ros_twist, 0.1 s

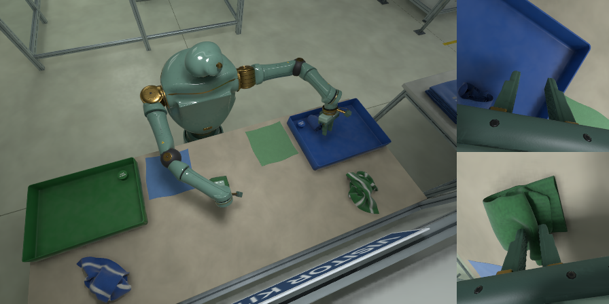R 560 -61 42, -41 6 -91, 90 -13 -41, 18. L 478 585 174, 40 13 -91, 33 -94 1, 36. Base. Camera 858 -163 1094, -42 19 -89, 34 94 4

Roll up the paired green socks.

right_twist: {linear: {x: 0.025, y: -0.001, z: 0.059}, angular: {x: -0.03, y: -0.41, z: 0.01}}
right_gripper: {position: 0.018}
left_twist: {linear: {x: 0.000, y: 0.000, z: 0.000}, angular: {x: 0.00, y: 0.00, z: 0.00}}
left_gripper: {position: 0.036}
cmd_vel: {linear: {x: 0.000, y: 0.000}, angular: {z: 0.00}}
